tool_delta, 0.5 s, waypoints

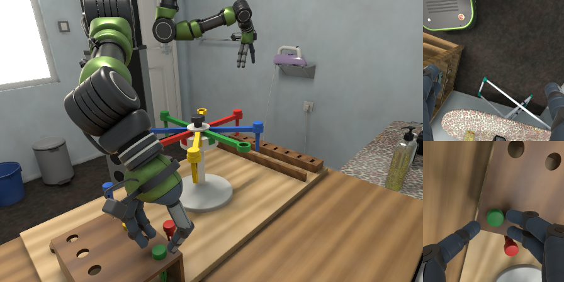R -95 324 339, -3 100 2, -91 -4 41, 32, tips 0 -25 146, 12 24 146, -12 24 146. L 169 189 1354, 0 100 0, 51 0 86, 126, tips 0 75 145, 12 -74 147, -12 -74 147. Base. Camera 449, -1 41 91, 100 3 0

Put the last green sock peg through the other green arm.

R500499520500500500499t500500500i500500500m500500500 L500500500500500500500 B500500500
